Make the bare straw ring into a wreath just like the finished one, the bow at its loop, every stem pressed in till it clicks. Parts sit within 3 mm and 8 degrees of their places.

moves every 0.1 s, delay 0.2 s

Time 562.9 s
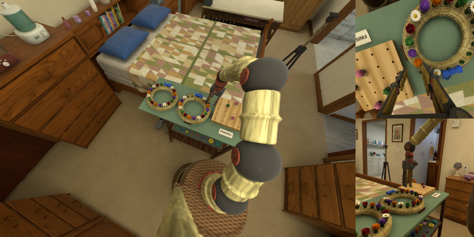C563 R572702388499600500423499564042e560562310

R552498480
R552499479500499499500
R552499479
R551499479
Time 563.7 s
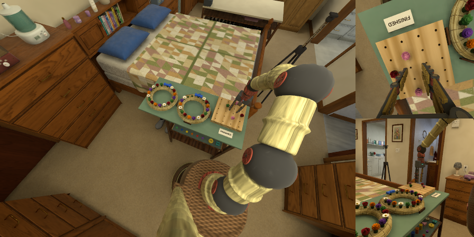C563 R618702370500600500423500564042e584561301

R522501491
R513503494
R505505497
R501506499500500500500
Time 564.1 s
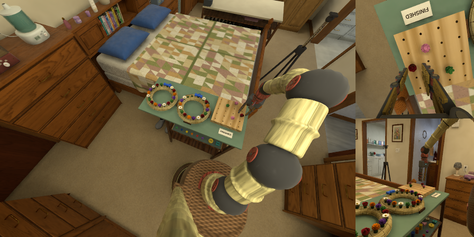C563 R631703365500600500423500564042e589563300

R498504499
hold
hold
hold
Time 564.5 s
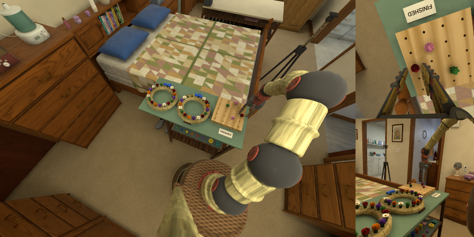C563 R632706364500600500423500564042e590564300

hold
hold
R499499500
R498499500
hold
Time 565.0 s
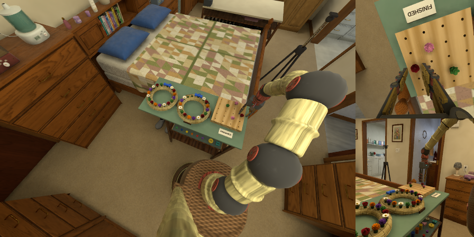C563 R632706364500600500423500564042e590564300

Re502499505
hold
hold
R500507499
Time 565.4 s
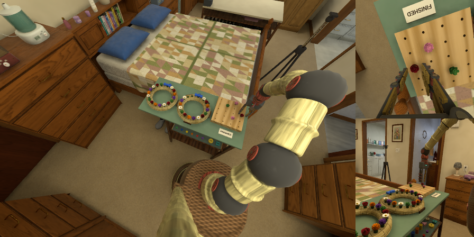C563 R632706365500600500423500564042e590564301

R500516499
R499520499
R499515499
R499507499
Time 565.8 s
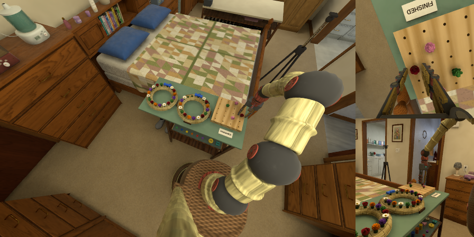C563 R632711365500600500423500564042e591566302

R499501498
hold
R499498499500500500483
hold
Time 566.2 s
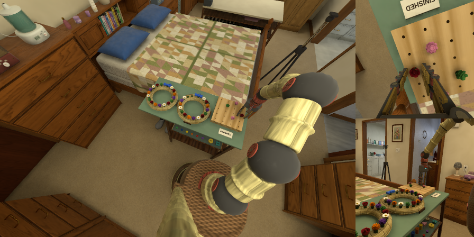C563 R632714364500600500423500564042e592568304

hold
hold
hold
hold
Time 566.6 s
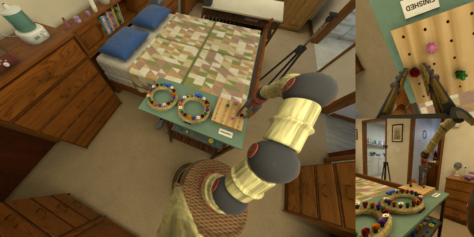C563 R632714364500600500423500564038e592568304

hold
hold
hold
R499494499500500500493
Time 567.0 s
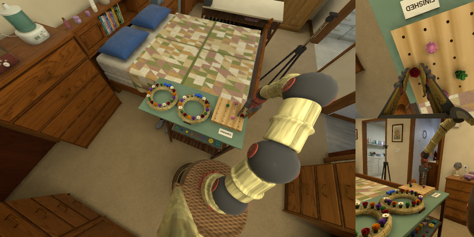C563 R632714364500600500423500564029e592568304

R499488499500500500504
R500479499
R499474499
R495471502
R489472504500501500500
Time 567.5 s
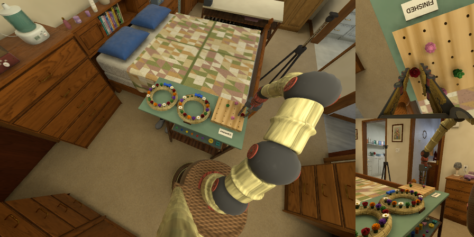C563 R632709364500600500423500564029e590564301

R480477509500502499500
R469483513500503500500
R460490517500504500500
R454495520500504500500
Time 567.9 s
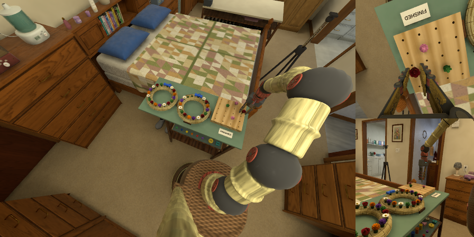C563 R626699367500600500424500565029e584559300

R451498521500504500500
R451498521500504501500
R452497521500505501500
R452497521500505501500
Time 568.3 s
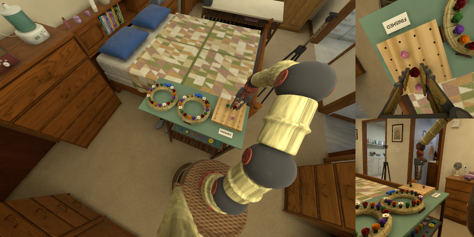C563 R607697376501600500428501570029e574558303

R452498520501505501500
R452498520501504501500
R453498521501504500500
R453497521500505500500
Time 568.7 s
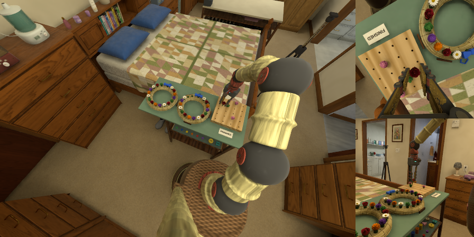C563 R587697385500600500433501575029e565559308

R453498521500505501500
R453497521501505501500
R453497521501504501500
R453498520500504501500
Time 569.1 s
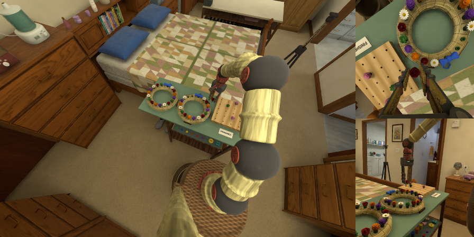C563 R569696394501600499438501578029e558562312

R453498521500505501500
R453498521501505500500
R453497521501505500500
R454497519501504501500
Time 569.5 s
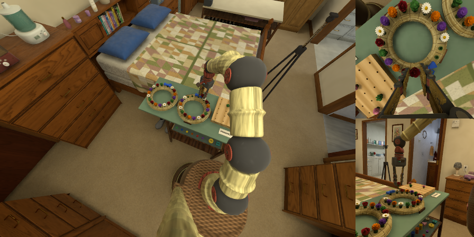C563 R546696405500600499444501583029e545567318

R461497517501504501500
R470498513
R480500508500502501500
R489502504
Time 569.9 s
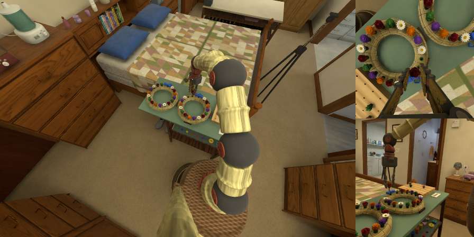C563 R530695412501600500449501586029e539572321

R495505501
R499506499501500500500
R500504499
hold
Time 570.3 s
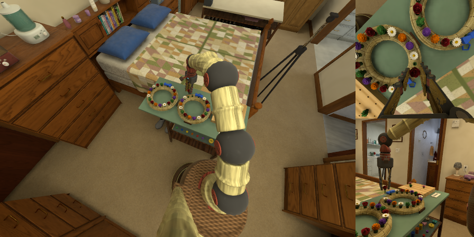C563 R524697415500600499450501587029e536575324

hold
R501498498
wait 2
R502498498
R503498498
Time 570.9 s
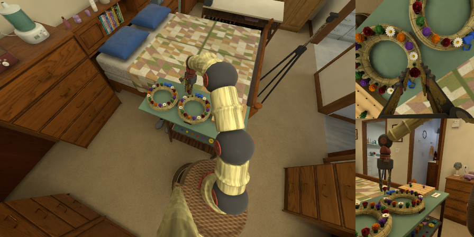C563 R524699415500600500450500587029e536576324

hold
hold
hold
R500507498
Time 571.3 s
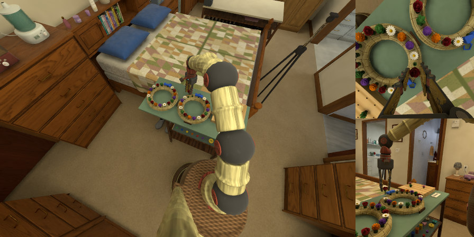C563 R524699415500600500450500587029e536576324

R500516498
R500520497
R500517499
R501516498
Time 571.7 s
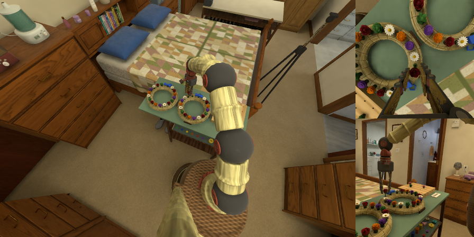C563 R524705415500600500450500587029e536579326

R501516498
R501514498
R501510499
R501505499
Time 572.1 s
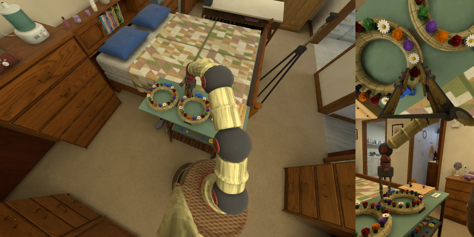C563 R524712414500600500450500587029e535583328

hold
hold
R501501499
R501499499500500500513
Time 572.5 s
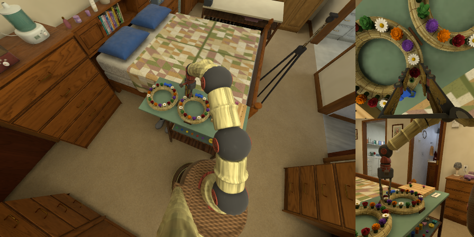C563 R524713415500600500450500587029e535584329

hold
hold
R501499498
hold
hold
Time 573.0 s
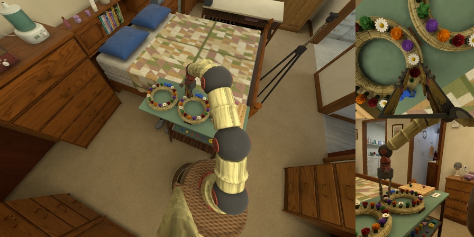C563 R524713415500600500450500587031e535584328

R500496498
R500492498
R501487499
R501480500
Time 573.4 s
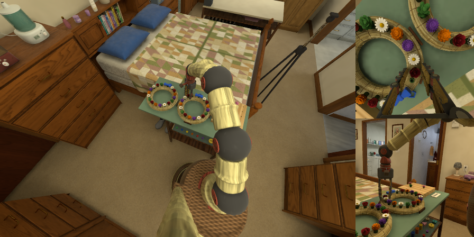C563 R524713414500600500450500587042e535583328

R502476499
R505477497
R511482495
R522488492
